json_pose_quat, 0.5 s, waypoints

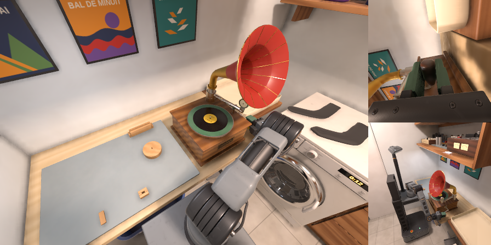R 345 -529 88, 99 -12 -7, -7 0 -100, 22. Base. Camera 8 124 714, 59 -36 -72, -52 -85 0
{"arm": {"position": [0.345, -0.529, 0.088], "rotation": [0.450, -0.486, 0.547, -0.512], "gripper": 0.022}, "base": [0.000, 0.000, 0.000]}

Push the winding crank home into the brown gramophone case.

{"arm": {"position": [0.374, -0.529, 0.051], "rotation": [0.414, -0.519, 0.574, -0.480], "gripper": 0.021}}
